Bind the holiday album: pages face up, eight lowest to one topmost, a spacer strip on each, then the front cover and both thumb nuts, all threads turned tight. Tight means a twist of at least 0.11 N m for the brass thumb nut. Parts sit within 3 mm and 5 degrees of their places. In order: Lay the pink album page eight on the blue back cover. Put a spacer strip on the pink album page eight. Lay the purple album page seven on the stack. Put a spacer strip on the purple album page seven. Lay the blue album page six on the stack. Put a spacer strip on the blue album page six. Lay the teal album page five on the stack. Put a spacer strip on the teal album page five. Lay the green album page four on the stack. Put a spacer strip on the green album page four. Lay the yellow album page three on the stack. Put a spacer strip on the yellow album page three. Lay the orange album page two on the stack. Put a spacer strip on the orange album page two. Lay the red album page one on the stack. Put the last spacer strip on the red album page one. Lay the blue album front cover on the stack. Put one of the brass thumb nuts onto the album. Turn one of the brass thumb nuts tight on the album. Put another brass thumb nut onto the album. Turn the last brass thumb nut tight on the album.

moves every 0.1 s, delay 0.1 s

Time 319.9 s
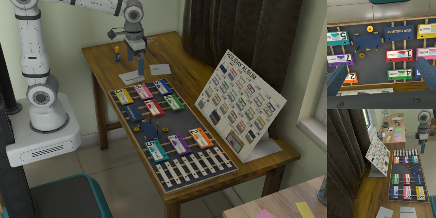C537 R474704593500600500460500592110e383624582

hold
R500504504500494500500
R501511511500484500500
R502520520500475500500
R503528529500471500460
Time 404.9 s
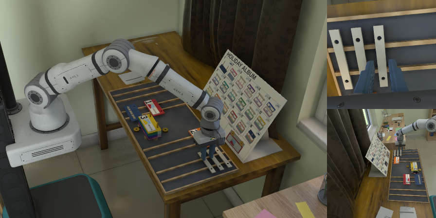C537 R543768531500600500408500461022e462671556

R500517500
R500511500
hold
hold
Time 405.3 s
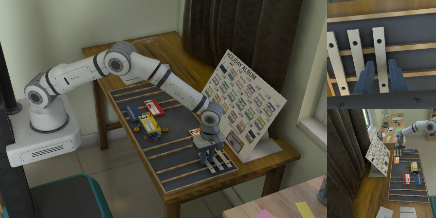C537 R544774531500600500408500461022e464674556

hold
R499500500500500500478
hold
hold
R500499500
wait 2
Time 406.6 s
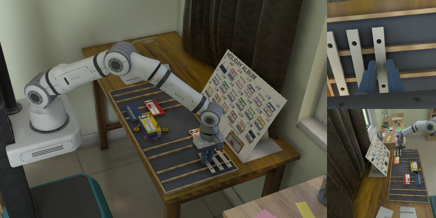C537 R543773531500600500408500461015e463673556

R488481512
R475482524
R464483535
R459484539
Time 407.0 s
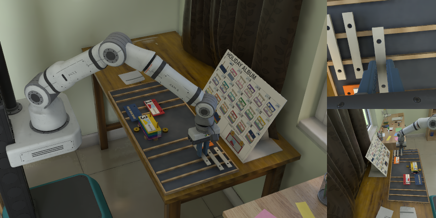C537 R535766539501600500408500461015e456662561

R457486541
R457487541
R458487541
R458487541
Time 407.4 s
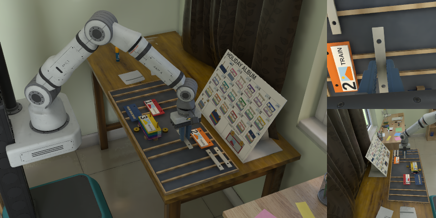C537 R519761556501600499408500461015e444647570

R457488541
R457490541
R457493541
R459495539
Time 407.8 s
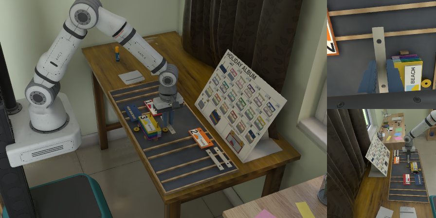C537 R502757573501600499408500461015e431637578

R466497532
R476499523
R488500512
hold
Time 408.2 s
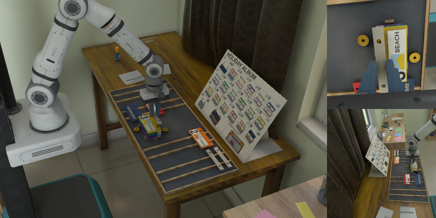C537 R492756583500600500408500461015e424633582

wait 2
R500500500
hold
R500502500
R500504500
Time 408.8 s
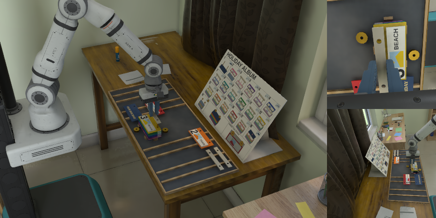C537 R492756583500600500408500461015e424634582

R500507500
R500508500
R500510500
R500512500
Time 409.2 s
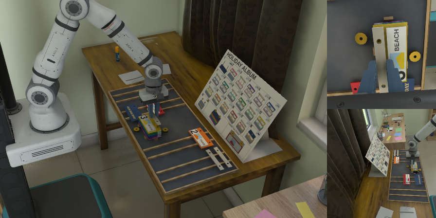C537 R492759583500600500408500461015e426635582

R500512500
R500511500
R499508500
R500505500500500500510
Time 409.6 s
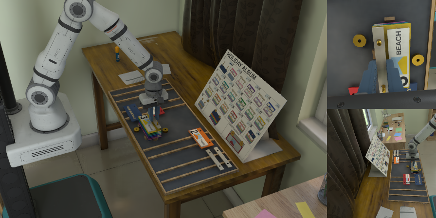C537 R492764583500600500408500461015e429636582

R500502500500500500508
hold
hold
hold
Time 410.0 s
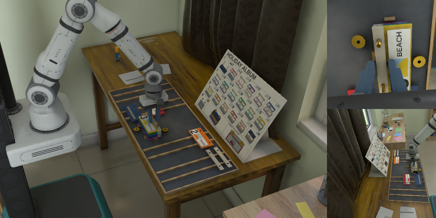C537 R492765583500600500408500461023e429636582

hold
R500493500
R502485499500500500540
R513478496500500500540
R526478492500500500540
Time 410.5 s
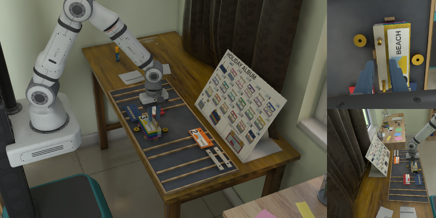C537 R493760583500600500408500461032e427635582

R540484488500500500535
R547493486
R551502484
R551509484
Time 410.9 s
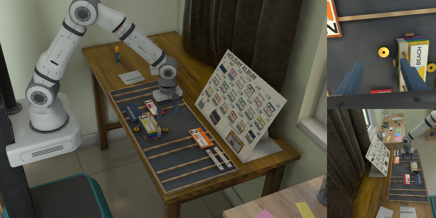C537 R511756577500600500408500461067e436641579

R550513485
R549515485
R549516485
R546517486
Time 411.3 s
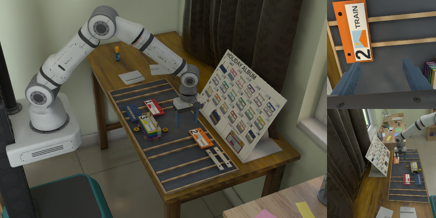C537 R530761571499600500408499461067e452653576

R535517489
R522515493
R510508497
hold
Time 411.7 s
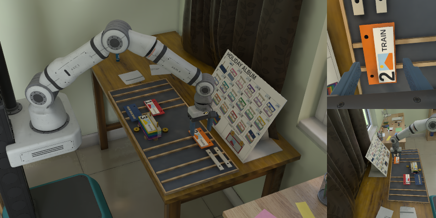C537 R541767567499600500408499461067e460663574

hold
hold
hold
R499510500
R499519500
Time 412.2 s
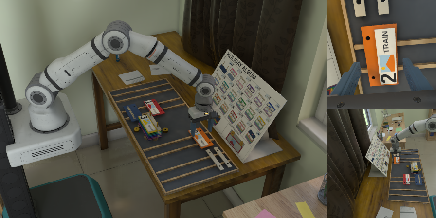C537 R541767567500600500408500461067e460663574

R499520500
R500512500
R500505500
hold
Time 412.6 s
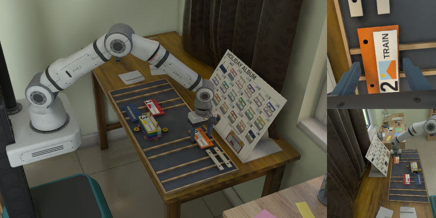C537 R541774567500600500408500461067e462666574

hold
R499499500500500500475
hold
hold
hold
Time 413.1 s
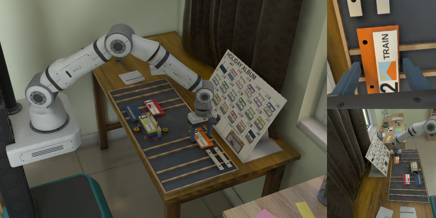C537 R540774567500600500408500461061e462665574

hold
hold
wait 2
R500493500
R498486500
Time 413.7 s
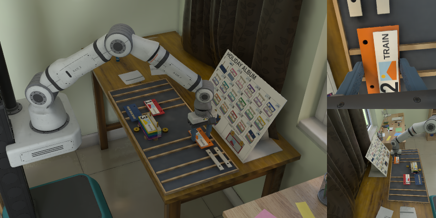C537 R540774567500600500408500461057e462665574

R486479503
R470478507
R458477511
R451479512
